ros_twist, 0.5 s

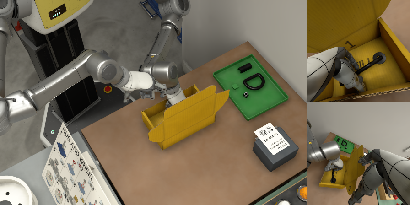R 565 -31 327, 0 0 -100, 55 84 0, 104, tips 9 -10 133, 26 112 135, 7 113 135, -11 43 72. L 554 114 12, -24 -1 -97, -97 -3 24, 12, tips 17 -31 122, 18 -72 123, 7 -47 80, -11 -43 71. Base. Camera 1267 -539 1646, -42 33 -85, 68 73 -5

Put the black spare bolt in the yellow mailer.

right_twist: {linear: {x: 0.000, y: 0.000, z: 0.000}, angular: {x: 0.00, y: 0.00, z: 0.00}}
right_gripper: {position: 0.104}
right_thumb: {thumb_x: 0.000, thumb_y: 0.000, thumb_z: 0.000}
right_index: {index_x: 0.000, index_y: 0.000, index_z: 0.000}
right_middle: {middle_x: 0.000, middle_y: 0.000, middle_z: 0.000}
right_ring: {ring_x: 0.000, ring_y: 0.000, ring_z: 0.000}
left_twist: {linear: {x: 0.001, y: -0.001, z: 0.083}, angular: {x: 0.00, y: 0.00, z: 0.00}}
left_gripper: {position: 0.017}
left_thumb: {thumb_x: -0.001, thumb_y: 0.005, thumb_z: 0.002}
left_index: {index_x: 0.000, index_y: -0.003, index_z: 0.001}
left_middle: {middle_x: 0.000, middle_y: 0.000, middle_z: 0.000}
left_ring: {ring_x: 0.000, ring_y: 0.000, ring_z: 0.000}
cmd_vel: {linear: {x: 0.000, y: 0.000}, angular: {z: 0.000}}
